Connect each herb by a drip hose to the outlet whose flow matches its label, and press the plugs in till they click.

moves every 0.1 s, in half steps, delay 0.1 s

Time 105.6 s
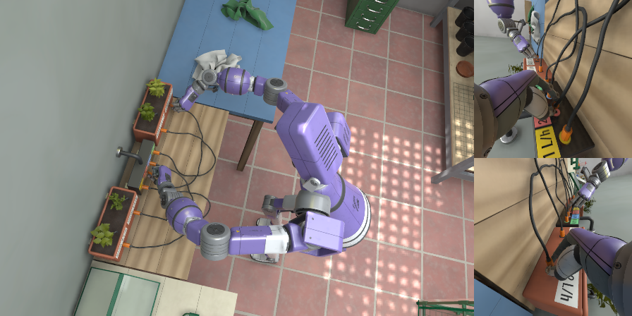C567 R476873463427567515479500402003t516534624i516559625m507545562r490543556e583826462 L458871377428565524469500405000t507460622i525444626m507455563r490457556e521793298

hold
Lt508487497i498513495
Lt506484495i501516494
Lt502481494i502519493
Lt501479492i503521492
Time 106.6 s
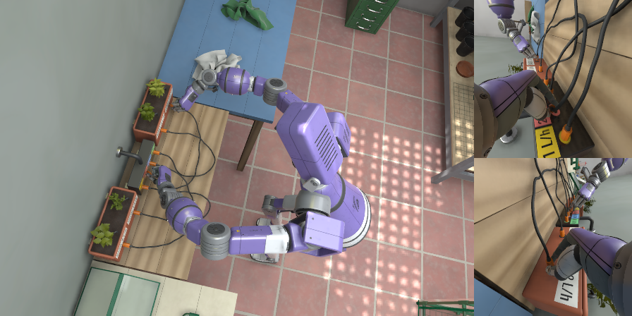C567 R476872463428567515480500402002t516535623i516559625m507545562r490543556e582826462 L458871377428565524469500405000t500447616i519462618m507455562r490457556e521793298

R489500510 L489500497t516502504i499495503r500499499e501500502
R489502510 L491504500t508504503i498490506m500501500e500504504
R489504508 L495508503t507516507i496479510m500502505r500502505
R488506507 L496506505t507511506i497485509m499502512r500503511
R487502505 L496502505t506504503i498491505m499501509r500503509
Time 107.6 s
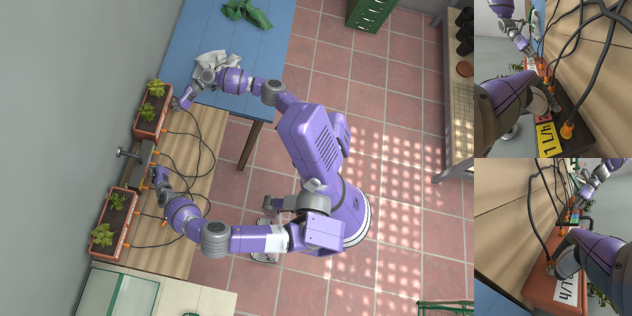C567 R475872463428568514480500402002t516536623i516560625m507545562r490543556e580826460 L456871376428565524469500405000t509449620i519462620m506456570r490459561e521793299

R498502501500500500500 Li500489504m500500497
Lt505506503m500500497r500499498
Rt501524490i505473488 Lt504505503m500500499r500499500
Li501492504r500499501
Lm500501501
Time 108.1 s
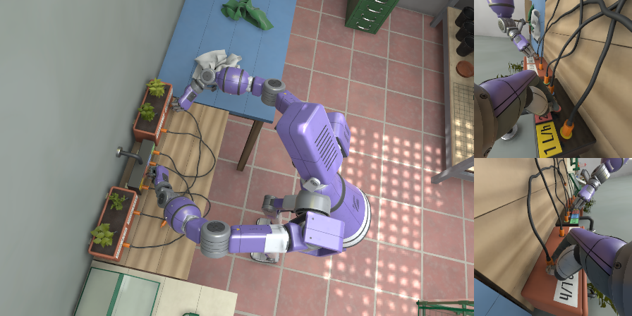C567 R475872463428568514480500402002t516535623i516559625m507545562r490543556e581826461 L456871376428565524469500405000t509449621i519459620m506455567r490458559e521793299

Lt503506502r500500501
L510498497t503509503i501491504m500500502r500501502
L524494494t502517503i500483504m500501503r500501504
L537486492502494499500t502522503i499478504m500500505r500501505
L538476487500488500500t502520502i499480502m500500506r500501505e519570404
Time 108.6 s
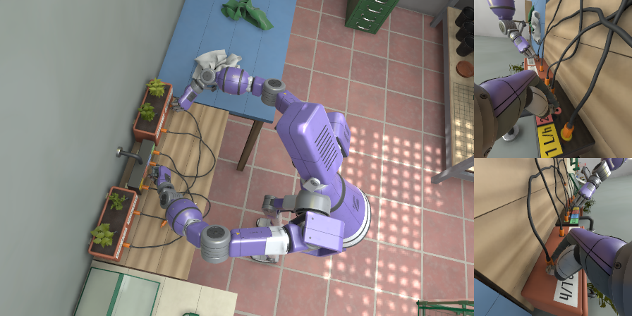C567 R475873463428568514480499402002t516535623i516559625m507545562r490543556e581826461 L460870376428565523470500404000t511464624i520443625m506457570r490459563e522797291

L534468480500482500500t501511500i498489500e528584411
L529466473501474502500t502504500m500500502e533584430
L525472466501466502500t502501500i498499500e533574446
L520484460499462503500e530560462
L513492461501462502500t501500500i498500500
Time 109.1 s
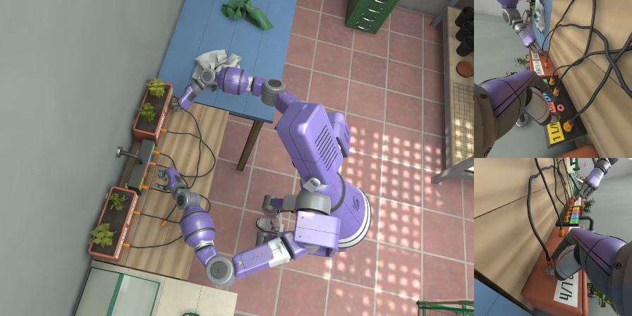C567 R475872463428568514480500402002t516535623i516559625m507545562r490543556e581826461 L468863367424565504495500400015t513475624i517432626m506456574r490460566e529816274

L510500463501464502500t501500500
L510506463500464500500t501500500
L509506461500462500500t501500500i499500500
L509506461500462500500t501500500
L510506463498464501500t501500500
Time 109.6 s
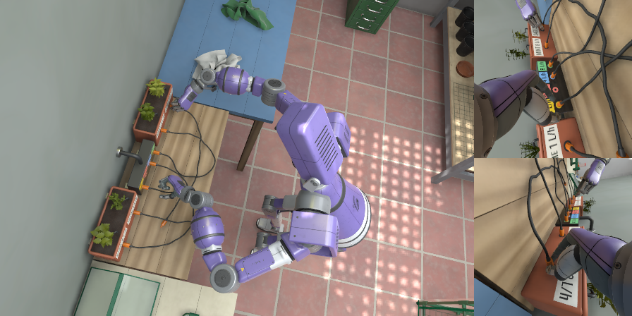C567 R475872463428568514480500402002t516535623i516559625m507545562r490543556e581826461 L471863356427565479528501404015t514474624i516432625m506456574r490460566e533824272

L509508461498464501500
L507506462500464500500t501500500
L509508461500462500500
L508506464500462500500e499510512
L509508461497462499500
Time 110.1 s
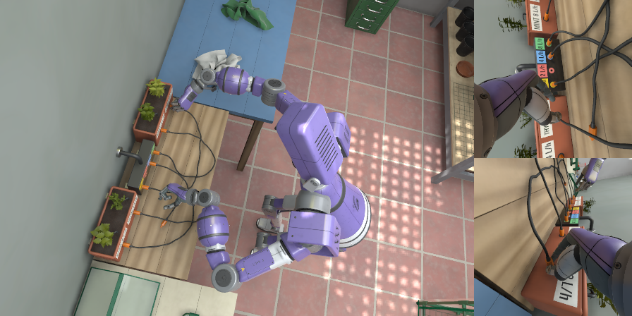C567 R475872463428568514480500402002t516535623i516559625m507545562r490543556e581826461 L474865344438565456558501419015t515474624i516432625m506456574r490460566e535829273

L507506462497464499500
L507506462500464500500
L506506468500468500500
L503506471498474501500
L502502483498484501500
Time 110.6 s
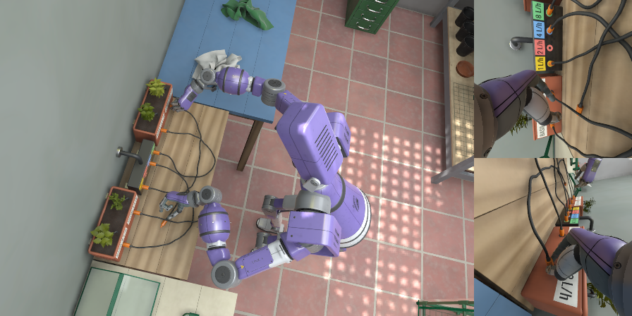C567 R475872463428568514480500402002t516535623i516559625m507545562r490543556e581826461 L476866335453564439579500439015t515474624i516432625m506456574r490460566e535831276

hold
L500500500
hold
hold
L500522509503492501500
L501542515504482503500
